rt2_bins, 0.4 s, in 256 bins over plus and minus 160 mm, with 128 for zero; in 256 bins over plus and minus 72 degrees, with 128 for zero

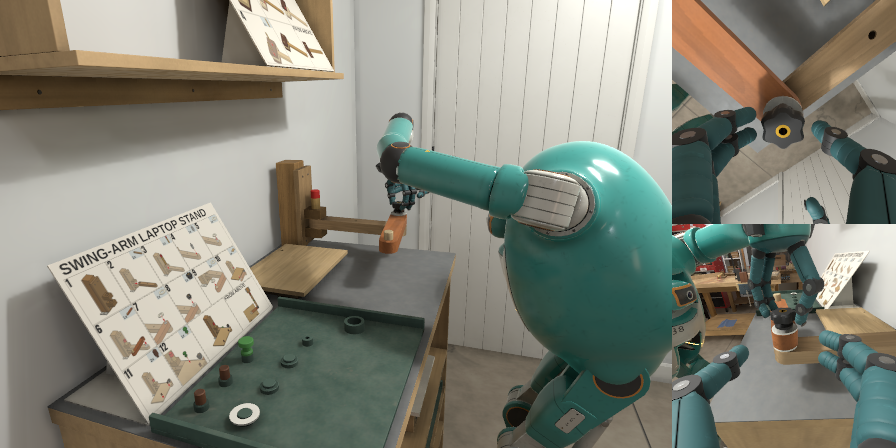R 489 -228 181, -12 98 -17, 99 12 0, 70, tips 0 -44 145, 12 42 147, -12 43 147. L 475 -114 181, 2 0 -100, 81 -59 2, 55, tips 0 37 145, 12 -35 147, -12 -36 147. Base. Camera 39 1124 510, 45 -85 -29, -89 -46 -3

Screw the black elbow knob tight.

0 128 128 128 128 128 128 113 128 128 128 128 128 128 128 128 128 128 129 128 126 128 217 141 128 128 128 128 128 128 128 128 128 128 128 128
